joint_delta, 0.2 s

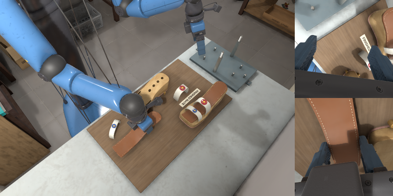R joints -8 13 84 11 -93 109, 524 -113 52, 4 20 -98, -98 18 0, 55. L joints 8 9 114 0 -103 -149, 532 279 191, 34 5 -94, 60 -78 18, 94. Torso joints 747. Camera 725 -377 809, -30 43 -85, 81 58 1

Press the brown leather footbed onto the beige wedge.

R482488559520465529490
